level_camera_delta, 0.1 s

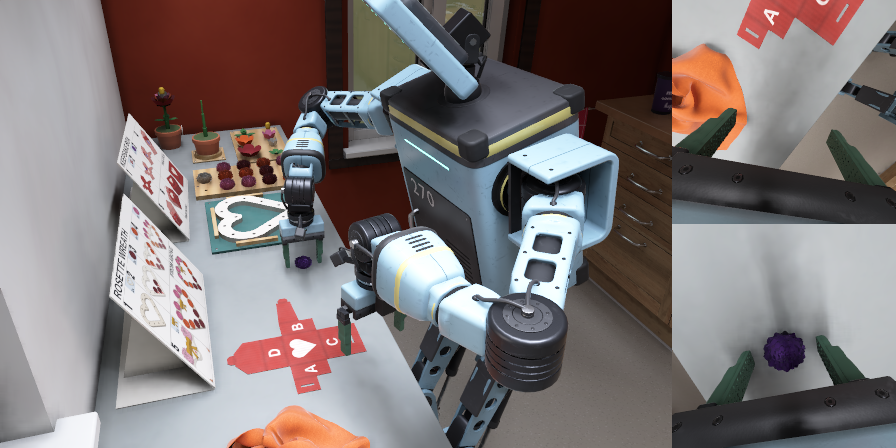R -102 843 1301, 0 100 1, -97 0 -25, 76. L 56 696 819, 0 100 0, 84 0 55, 110. Base. Camera 860, -1 49 87, 100 2 0

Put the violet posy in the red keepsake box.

R500499500500500500467 B500500500
